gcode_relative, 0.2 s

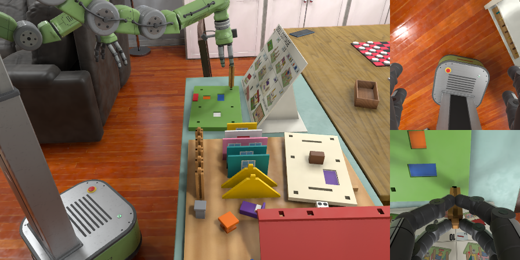R 691 -317 143, 9 -10 -99, 75 66 0, 0, tips 18 -6 146, 18 7 146, -18 12 147, -18 -12 147. L 400 124 128, 0 0 -100, 17 -98 0, 126, tips 18 74 147, 18 -74 147, -18 -74 147, -18 74 147. Base. Camera -278 -1128 679, 56 60 -57, 71 -71 -4

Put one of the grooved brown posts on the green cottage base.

T1 G91 G1 X-1.7 Y-0.2 Z-1.9 A-0.4 B-0.2 C-0.5 S0.0
